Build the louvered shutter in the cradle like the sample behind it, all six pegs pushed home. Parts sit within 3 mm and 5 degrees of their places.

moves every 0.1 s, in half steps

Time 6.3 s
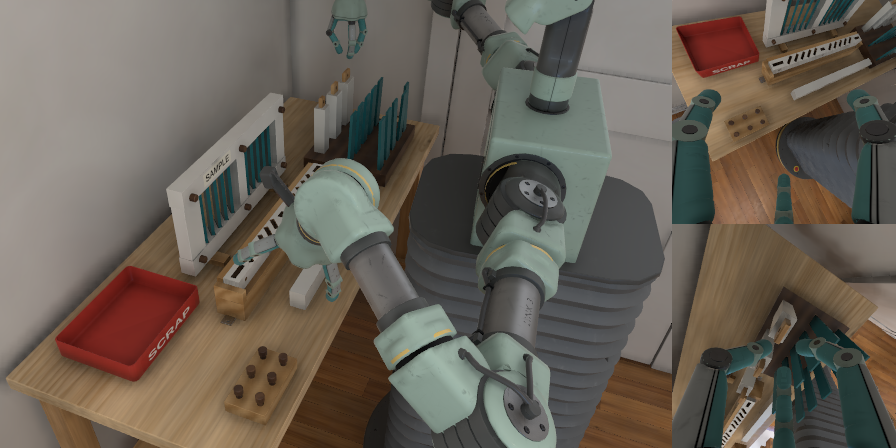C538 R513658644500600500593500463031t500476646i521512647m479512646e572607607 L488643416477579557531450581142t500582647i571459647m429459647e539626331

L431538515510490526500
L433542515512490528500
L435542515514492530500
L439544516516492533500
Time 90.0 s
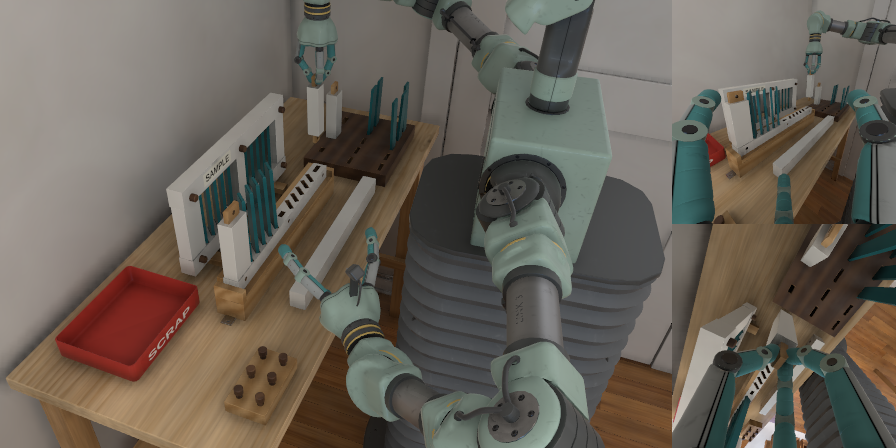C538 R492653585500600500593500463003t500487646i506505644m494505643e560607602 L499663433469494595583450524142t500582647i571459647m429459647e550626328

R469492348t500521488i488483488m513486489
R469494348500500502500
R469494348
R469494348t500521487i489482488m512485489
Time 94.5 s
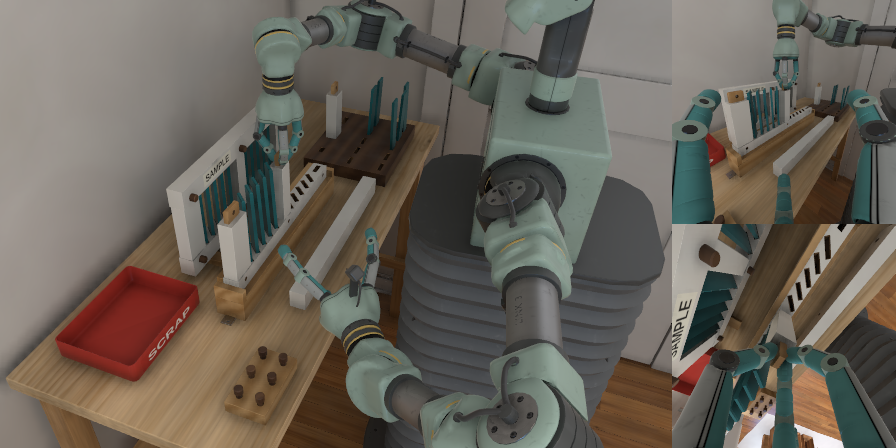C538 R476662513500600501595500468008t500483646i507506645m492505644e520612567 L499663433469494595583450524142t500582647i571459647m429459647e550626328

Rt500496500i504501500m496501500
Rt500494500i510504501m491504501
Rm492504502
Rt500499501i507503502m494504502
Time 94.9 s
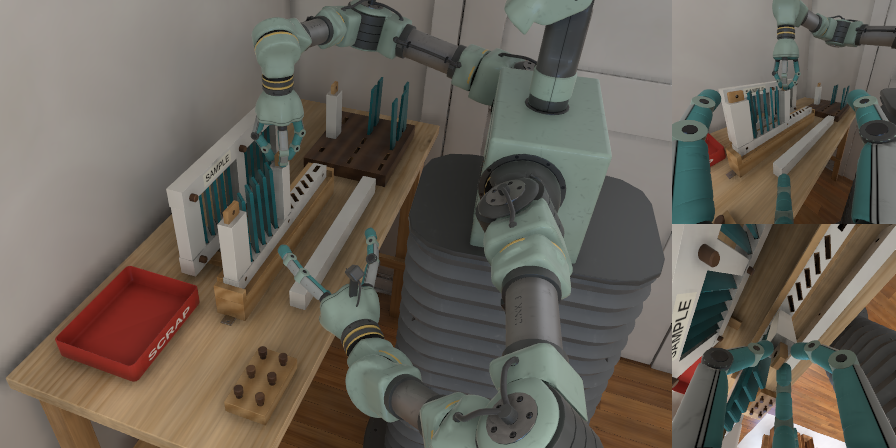C538 R475662513500600501595500468023t500477646i516509645m484509645e520612567 L499663433469494595583450524142t500582647i571459647m429459647e550626328

Rt500501500m497502501
Rt500501500i502501501m498501501
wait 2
R502494500
R502486500
R504466501
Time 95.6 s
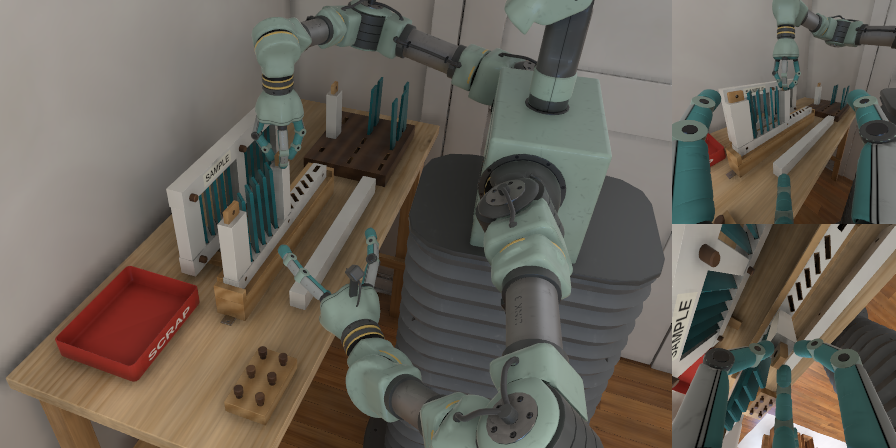C538 R475662513500600501595500468026t500479646i518511647m482510647e520612567 L499663433469494595583450524142t500582647i571459647m429459647e550626328

R509448507
R529452536
R553468570498502502500
R576490604496502501500
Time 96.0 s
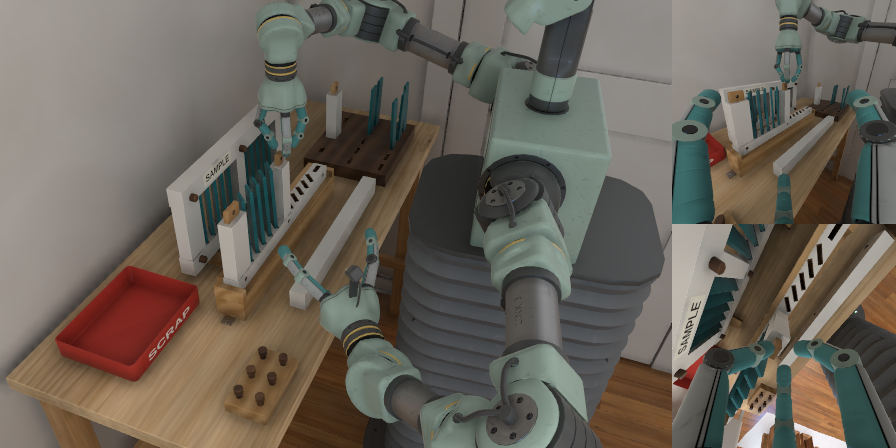C538 R477656515500600501595500468026t500479646i518511647m482510647e523608570 L499663432469494595583450523142t500582647i571459647m429459647e550626328

R588504622493502503500
R595510629
R597514629494502501500
R597514627496502501500
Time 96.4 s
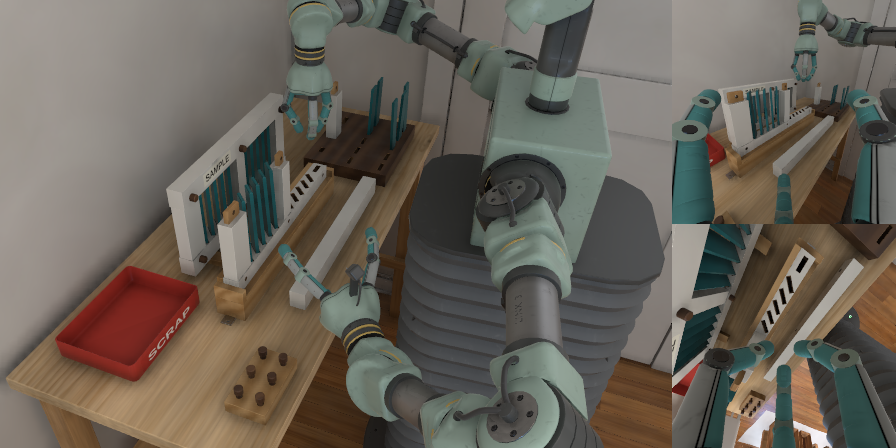C538 R491656534499600498594500467026t500479646i518511647m482510647e537610588 L500662433470494595583450524142t500582647i571459647m429459647e550626328

R597514627494502501500
R597512627496502501500
R597512629494502501500
R597512629496502501500
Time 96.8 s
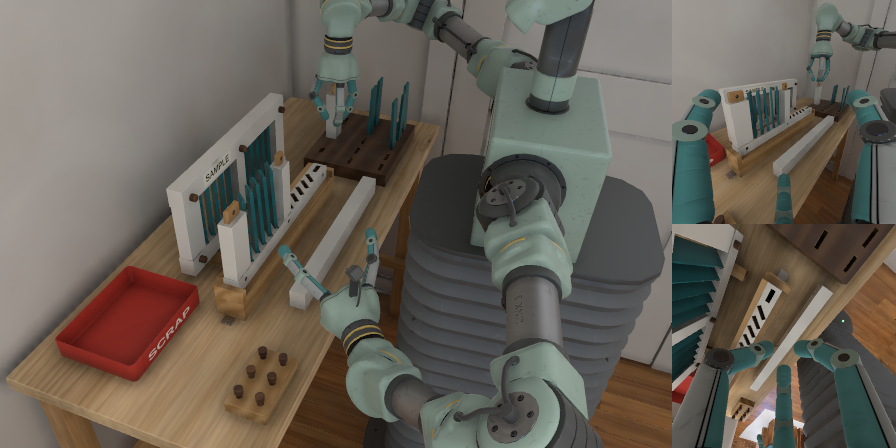C538 R505659553498600495594501466026t500479646i518511647m482510647e557614603 L499663433469494595583450524142t500582647i571459647m429459647e550626328

R597514629496502501500
R597514629496502501500
R597514629494502501500
R597512629
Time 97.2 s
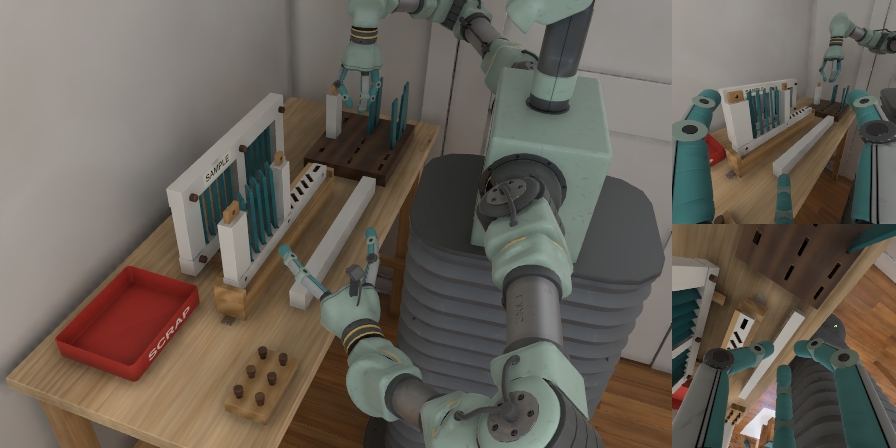C538 R519661573497600492593500465026t500479646i518511647m482510647e580618611 L500662433469494595583450524142t500582647i571459647m429459647e550626328

R597512629496502501500
R597514627496502501500
R595514627496502501500
R595516627495502503500
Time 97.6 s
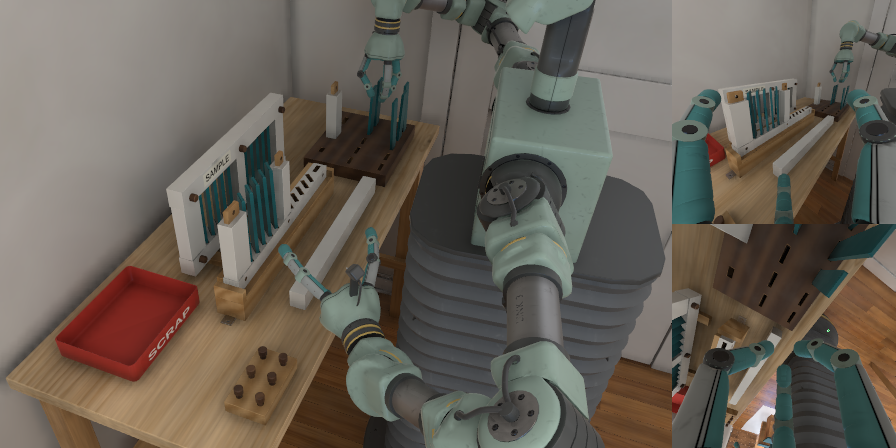C538 R533663592495599489593500464026t500479646i518511647m482510647e602623613 L500662433469494595583450524142t500582647i571459647m429459647e550626328

R590520620496502501500
R573532595496500501500
R552544564
R529538534
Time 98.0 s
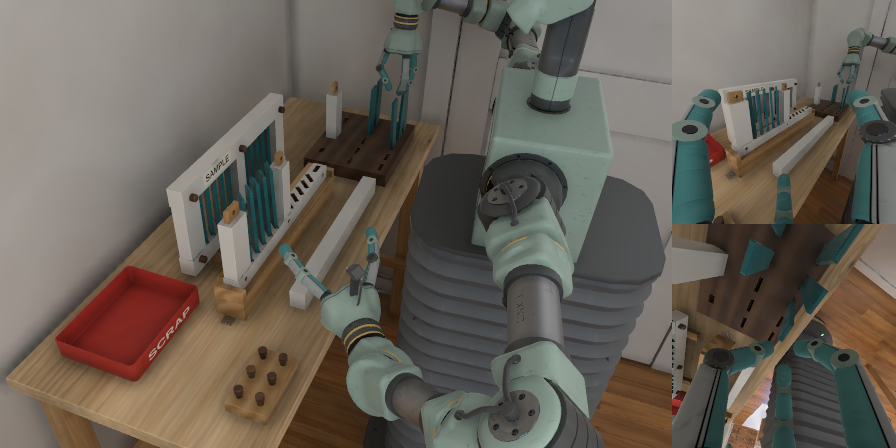C538 R544667608494599486593500463026t500479646i518511647m482510647e616627612 L500662433469494595583450524142t500582647i571459647m429459647e549626328

hold
R505508505
hold
hold
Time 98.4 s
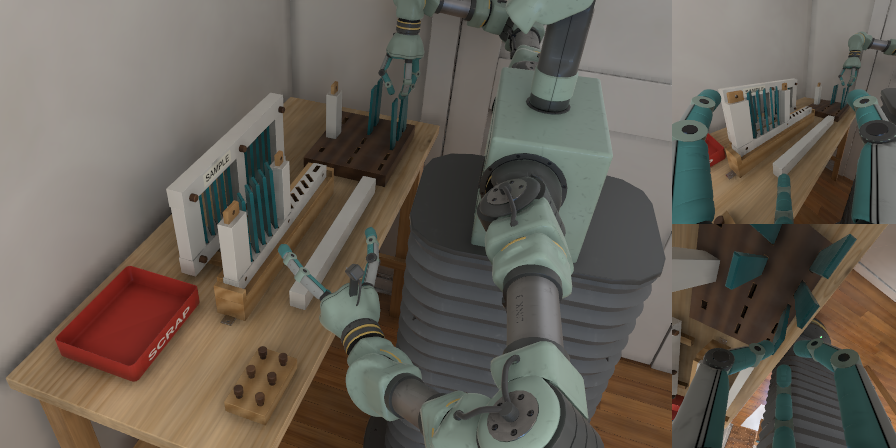C538 R546671610495599486593500463026t500479646i518511647m482510647e617627611 L500662433469494595583450524142t500582647i571459647m429459647e549626328

hold
R500512500
R498528500
R496542499500502500500
R498548500t500504500i496498500m504498500
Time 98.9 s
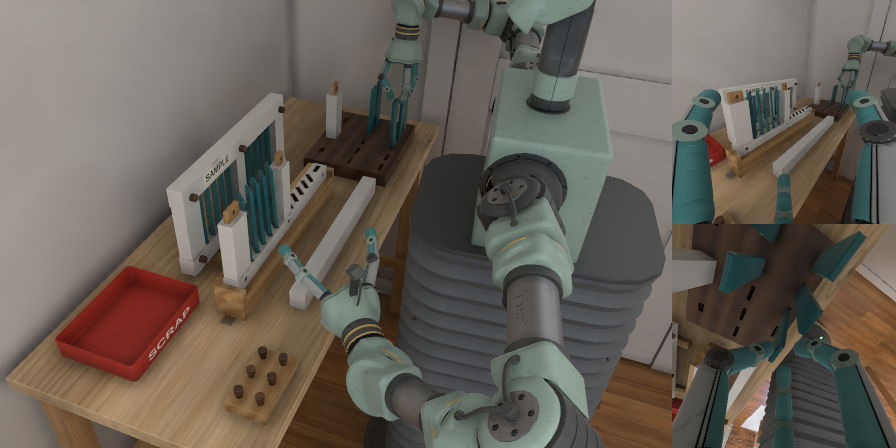C538 R545675610495599486593500463026t500479646i518511647m482510647e618628611 L500662433469494595583450524142t500582647i571459647m429459647e549626328

R500540498
R505528497t500505500i496497500m505497500
R505514497t500501500i498498499m503498499
Rt500507497i491495495m509495495
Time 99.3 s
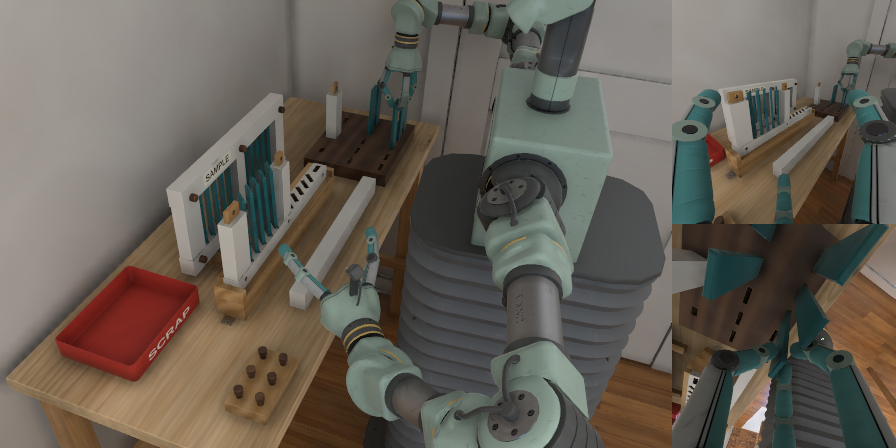C538 R546680610494599486593500463016t500483646i514508646m487508646e618628611 L500662433469494595583450524142t500582647i571459647m429459647e549626328

Rt500502499i496498498m504498498
Rt500506497i492496496m508495496
Rt500511495i488493493m511493493
Rt500514493i485490491m514491491
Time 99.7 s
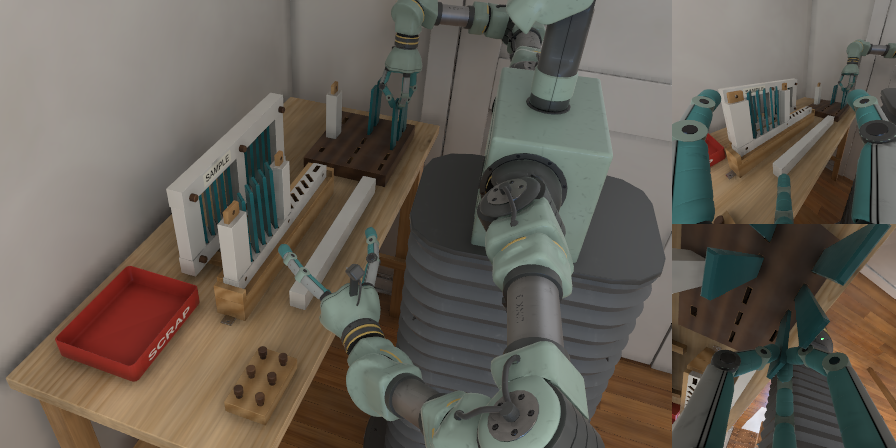C538 R546680610494599486593500463004t500487645i506505643m494505643e619628611 L500662433469494595583450524142t500582647i571459647m429459647e549626328

Ri490491493
R502494498t500513493m511491492
R502476498
R502450498m510491493
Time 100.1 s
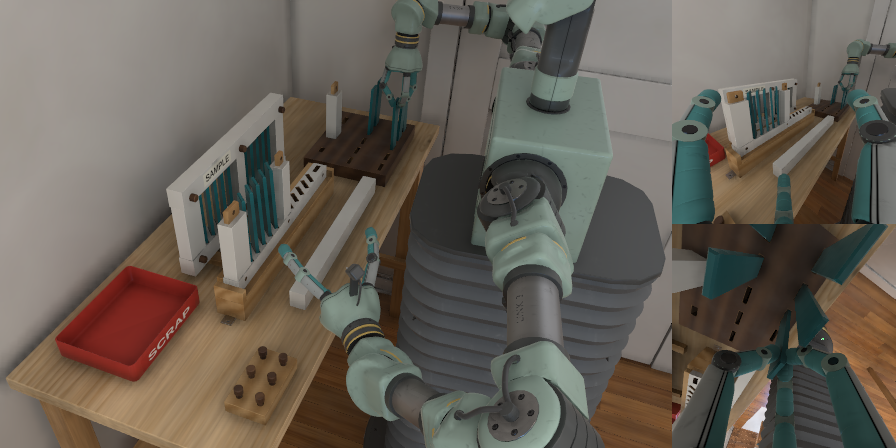C538 R546679610494599486593500463003t500487645i506505643m494505643e619628611 L500662433469494595583450524142t500582647i571459647m429459647e549626328

R502420498
R499398496
R485384480500494500500t500514493i492490494m510490493
R468384457500488500500
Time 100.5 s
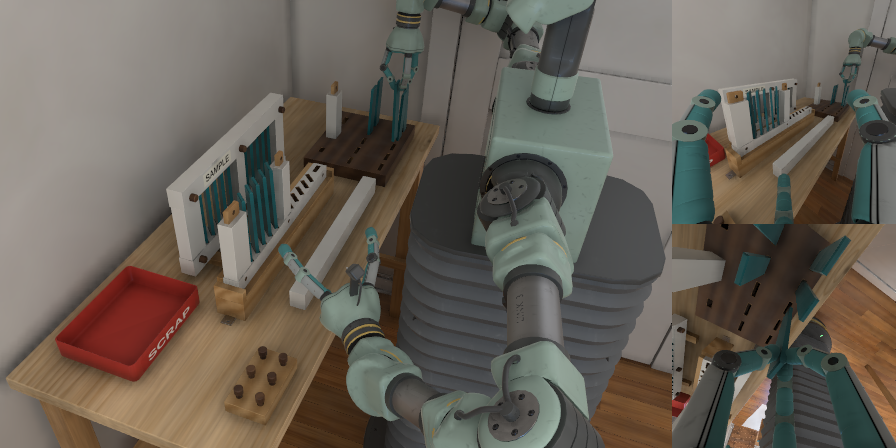C538 R545665609494599486593500464003t500487645i506505643m494505643e616627612 L500662433469494595583450524142t500582647i571459647m429459647e549626328

R444410425500480500500
R423442400500474500500t500513493i488492492m512492491
R408472382500470500500e390464505
R401488375500468500500e377466499
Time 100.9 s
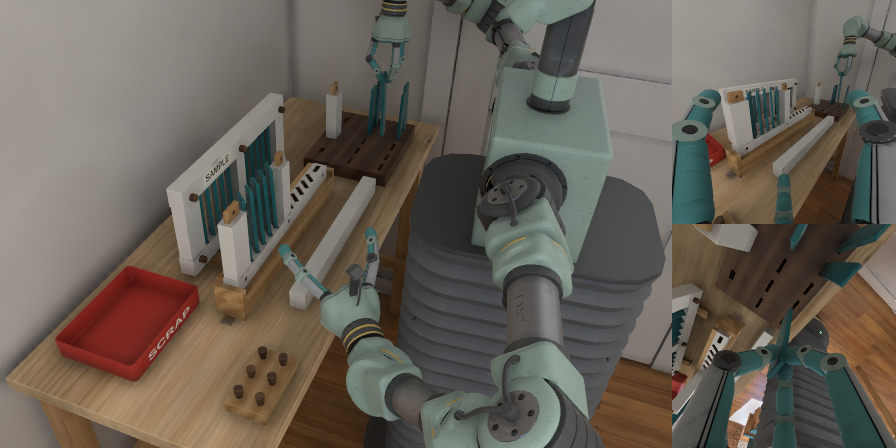C538 R533656595496599486597500476002t500487645i506505643m494505643e603622613 L499663433469494595583450524142t500582647i571459647m429459647e549626328

R399496373500466500500e372472494
R401496373498466500500e365478487
R401498371498466502500
R399500371498466502500
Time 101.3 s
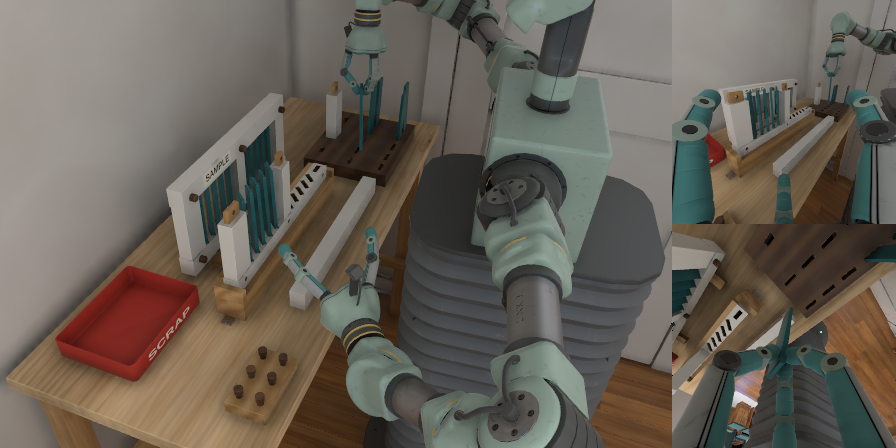C538 R518655576499599486600500493002t500487645i506505643m494505643e583618612 L500662433469494595583450524142t500582647i571459647m429459647e550626328

R399500371500468502500
R399498371500466502500
R399498371500468500500
R399498373500466500500
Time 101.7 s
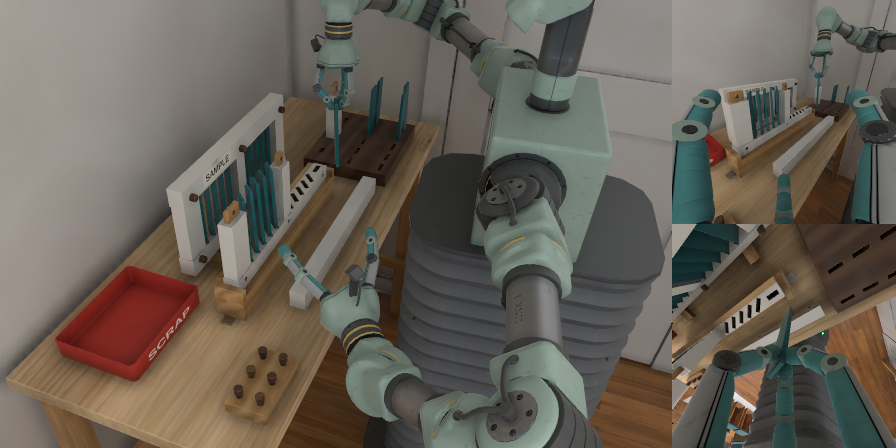C538 R503655557501599486599500510002t500487645i506505643m494505643e561616605 L499663433469494595583450524142t500582647i571459647m429459647e549626328

R399498373500466500500
R399498373498466502500
R401498373498466502500
R402500377498468502500
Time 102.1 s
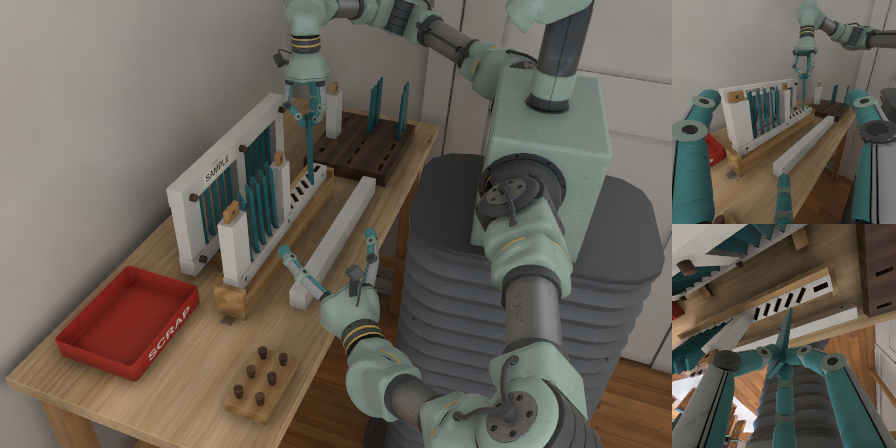C538 R487656538504599486596500528002t500487645i506505643m494505643e540613592 L499663433469494595583450524142t500582647i571459647m429459647e550626328

R416502393500472502500
R433504414500478502500
R459504446
hold
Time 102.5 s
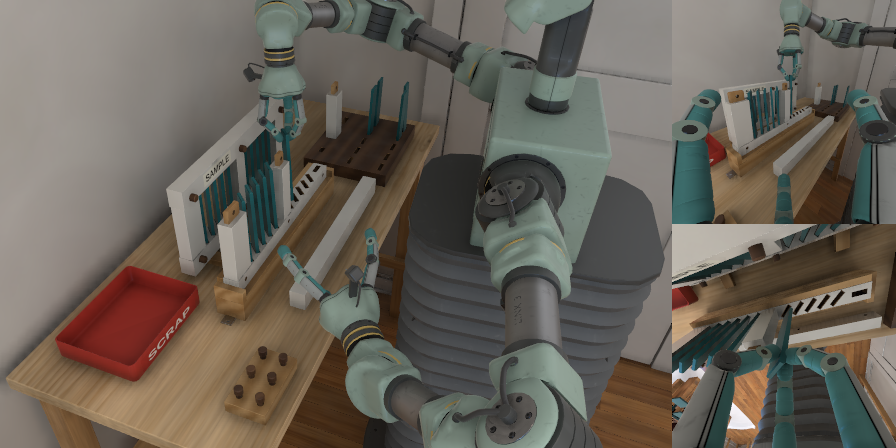C538 R477656525506599486592500539002t500487645i506505643m494505643e527612578 L499663432469494595583450524142t500582647i571459647m429459647e550626328

R495500491
hold
hold
hold
hold
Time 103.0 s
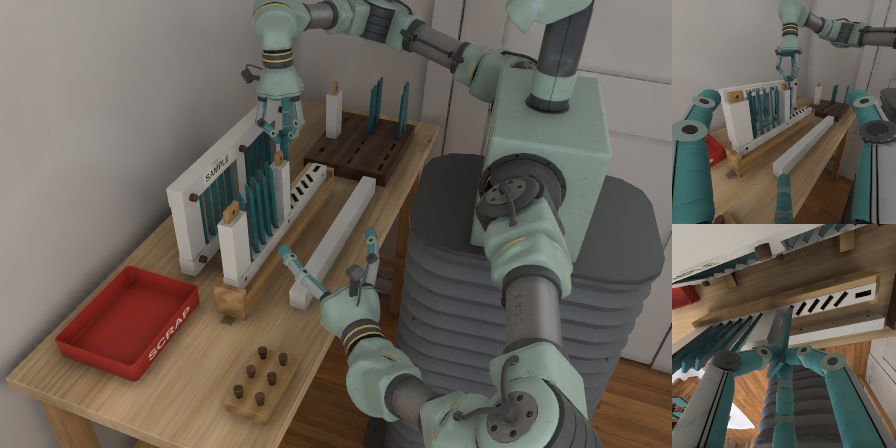C538 R476657524505599486592501539002t500487645i506505643m494505643e526612577 L500662433469494595583450524142t500582647i571459647m429459647e550626328

R504502501500498502500
R506506501
R506510503
R506512503
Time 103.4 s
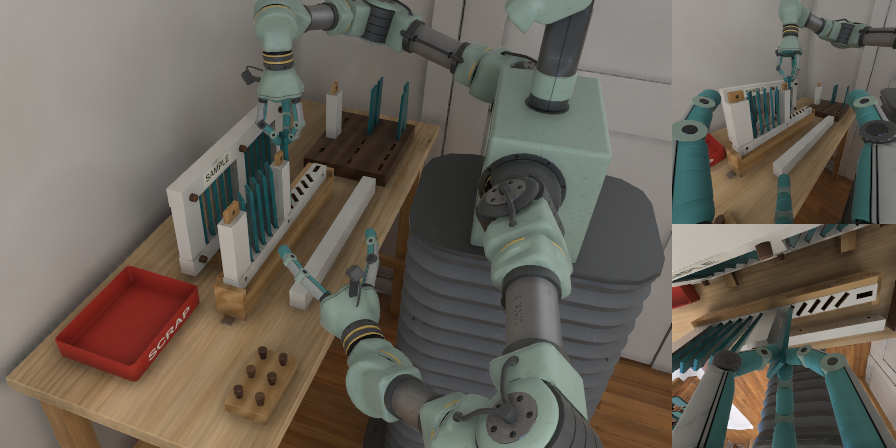C538 R477658524505599486592501540002t500487645i506505643m494505643e526613577 L499663433469494595583450524142t500582647i571459647m429459647e550626328

R506512503
R506514503
R504514501
R504514501
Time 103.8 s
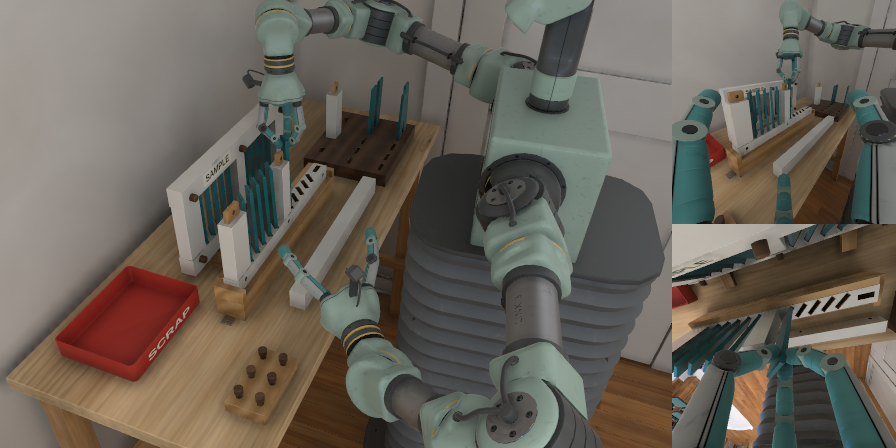C538 R477660524505599486592501540002t500487645i506505643m494505643e527614578 L499663433469494595583450524142t500582647i571459647m429459647e550626328

R504514501
R504512503
R504512503
R504512503
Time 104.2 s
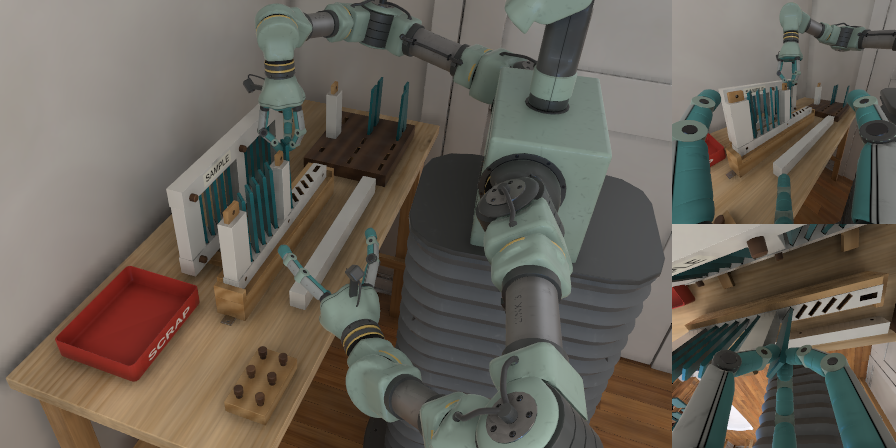C538 R477662524505599486592501540002t500487645i506505643m494505643e527616578 L499663433469494595583450524142t500582647i571459647m429459647e550626328

R504514501
R504512501
R502510500
hold
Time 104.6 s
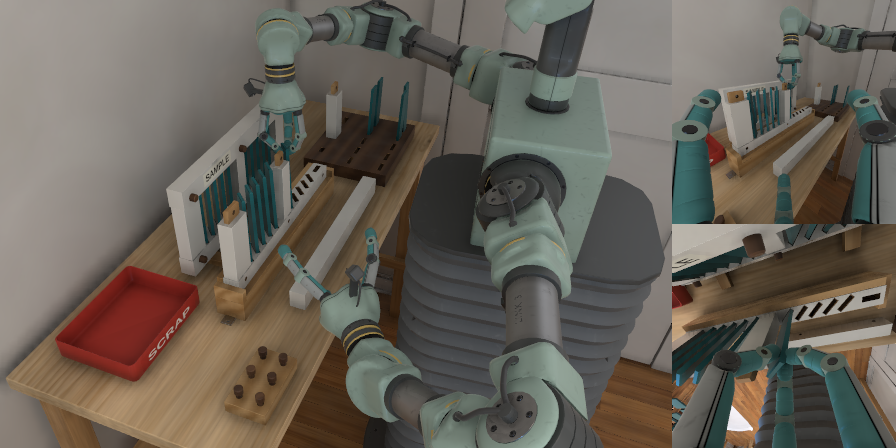C538 R477664524505599486592501540002t500487645i506505643m494505643e527617578 L499663433469494595583450524142t500582647i571459647m429459647e550626328

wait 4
R504496503
hold
hold
Rt500507497i494496496m506496496
R504498503t500499500i499500500m501500500
Rt500498500i501501500m499501500
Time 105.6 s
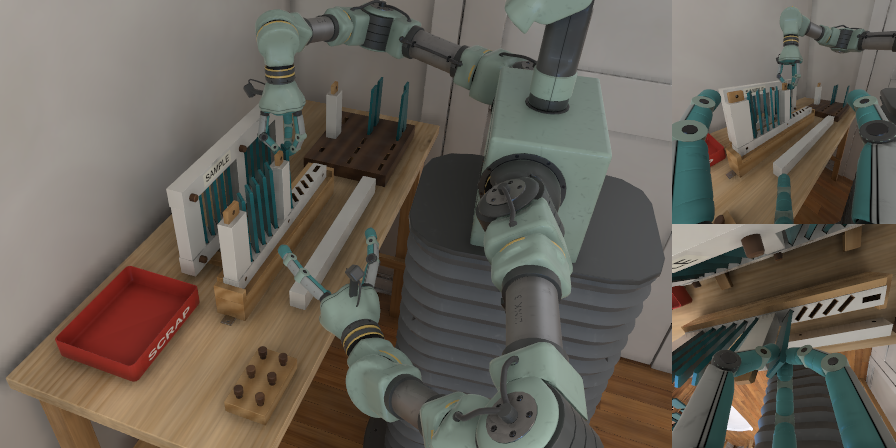C538 R477665524505599486592501540005t500485646i507505644m494505644e527617578 L499663433469494595583450524142t500582647i571459647m429459647e550626328

R504498503t500498500i502501500m498501500
Rt500498500i503501500m497501500
hold
hold
Rt500499500i505502501m495503501
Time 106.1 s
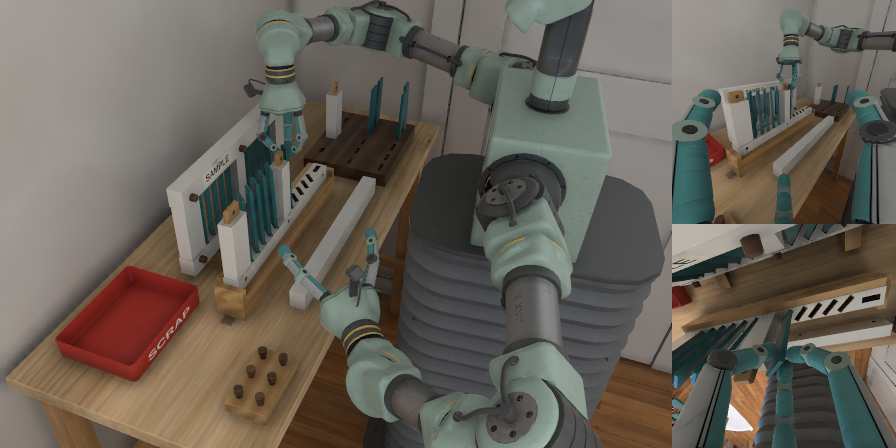C538 R477665524505599486592501540011t500483646i509506644m491506644e527617579 L499663433469494595583450524142t500582647i571459647m429459647e550626328

Rt500498500i506503502m494503502
Ri506503502m494503502
Rt500498501i504502502m496502502
Rm497501501
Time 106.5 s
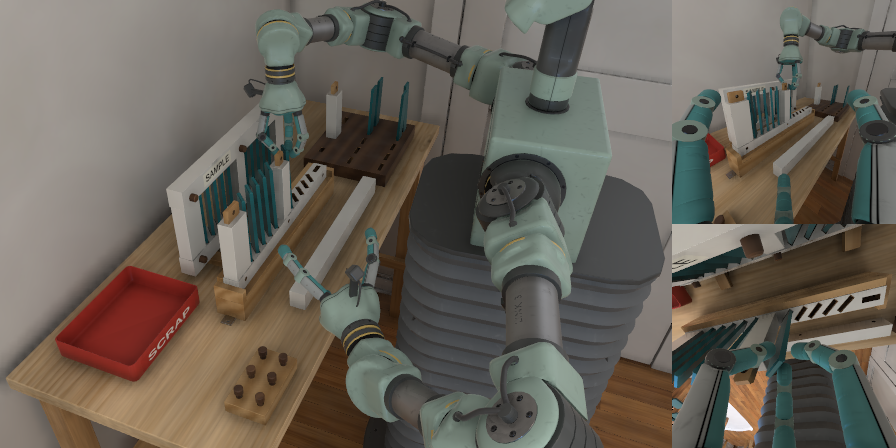C538 R477665524505599486592501540022t500480646i516510646m484510646e527617579 L499663433469494595583450524142t500582647i571459647m429459647e550626328

R502494500
R502486500i501500500
R504468503
R505444507i501500500
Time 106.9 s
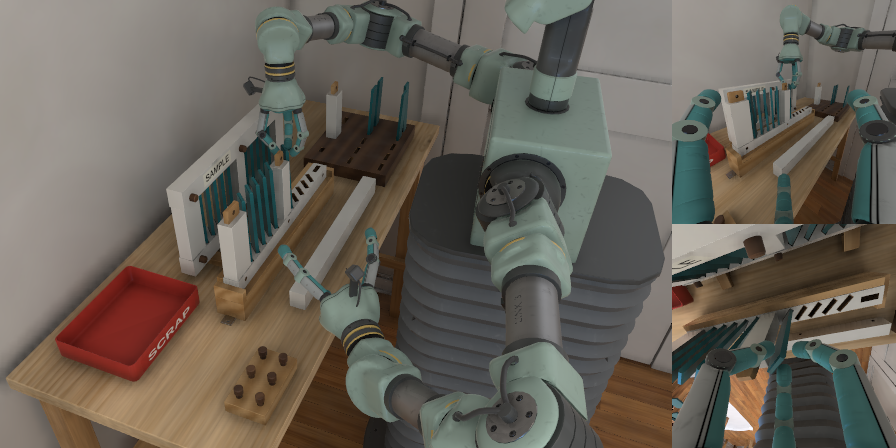C538 R477663524505599486592501540023t500480647i517510646m483510646e527617578 L499663433469494595583450524142t500582647i571459647m429459647e550626328

R518442531500506500500
R535456568500514500500
R554482603500522500500m499500500
R569498627500526500500
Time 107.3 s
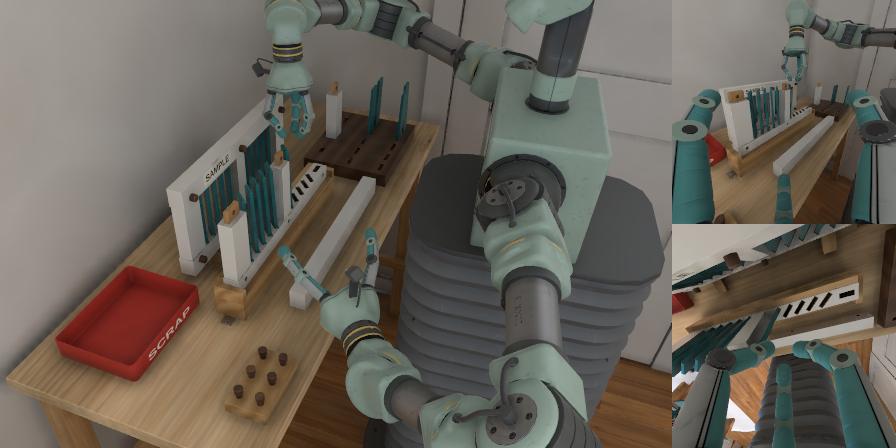C538 R481657533504599486594501533024t500480647i517510646m483510646e532612583 L499663432469494595583450523142t500582647i571459647m429459647e550626328

R573508638500528500500
R575510640500530500500
R573510640500530500500
R573510638500530498500e613524573
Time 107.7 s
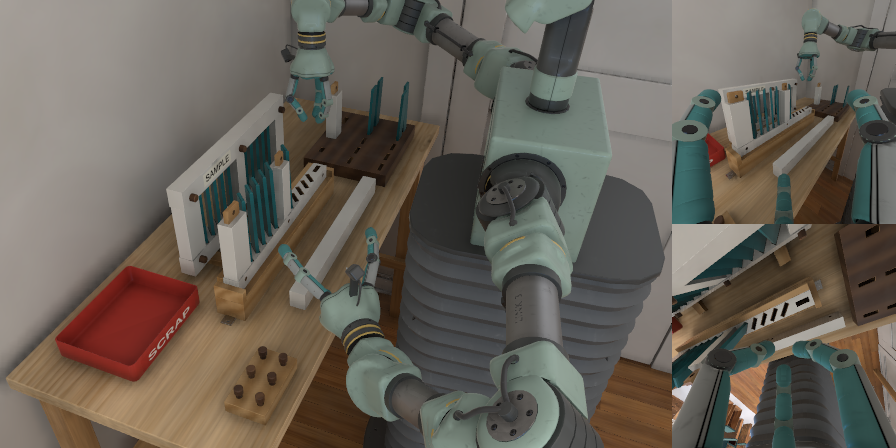C538 R492658554501599485598502519024t500480647i517510646m482510647e548614597 L500662433469494595583450524142t500582647i571459647m429459647e550626328

R575510640500530498500t500499500i501501500
R575512640500528498500
R575512640500530498500
R575510640500528500500
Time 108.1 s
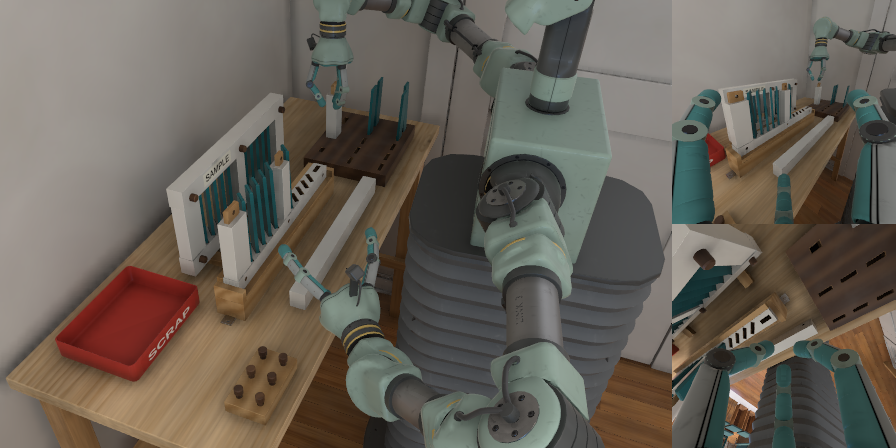C538 R501660572500599485600501506025t500479647i518510646m482510647e565618607 L500662433469494595583450524142t500582647i571459647m429459647e550626328

R575510638500530500500m499501500
R573510638500530500500
R573510638500530500500
R573510638500530498500
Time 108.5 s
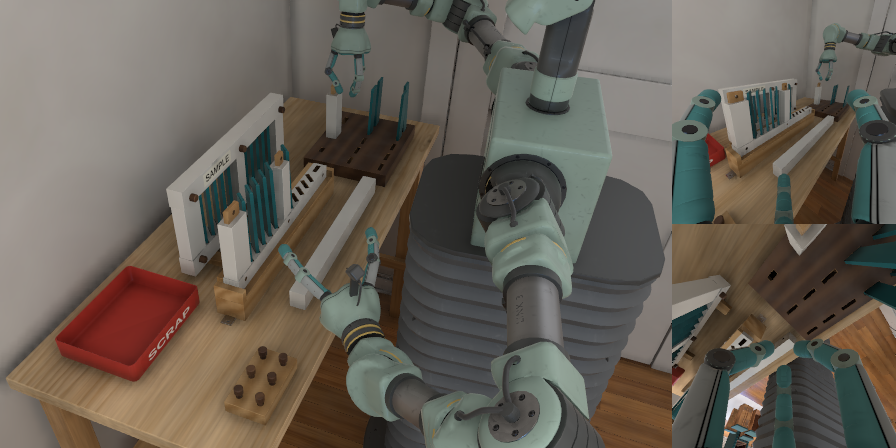C538 R512662593498599485599501490026t500479647i518511646m481511647e581620612 L500662433469494595583450524142t500582647i571459647m429459647e550626328

R573510638502528498500i501500500
R575510638500528498500
R573512638502528500500
R574514636500530500500
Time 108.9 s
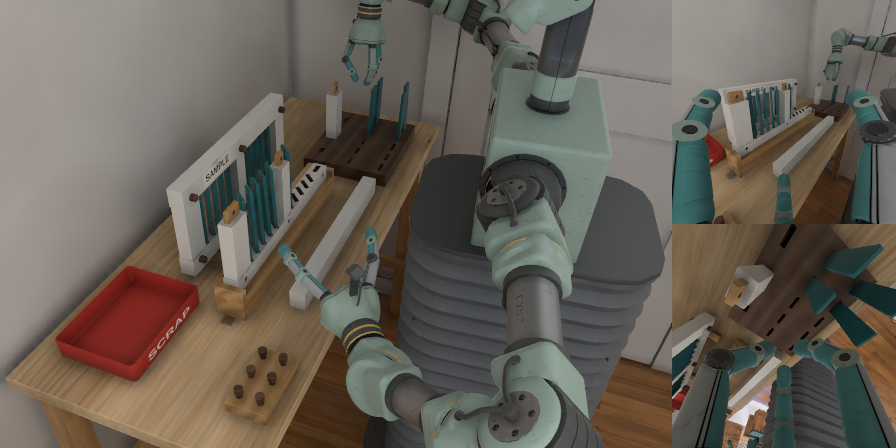C538 R522664614496599485597500475027t500479647i519511646m481511647e593621613 L500662433469494595583450524142t500582647i571459647m429459647e550626328

R564524618502526500500
R548538588502520500500
R531540553
R517530525
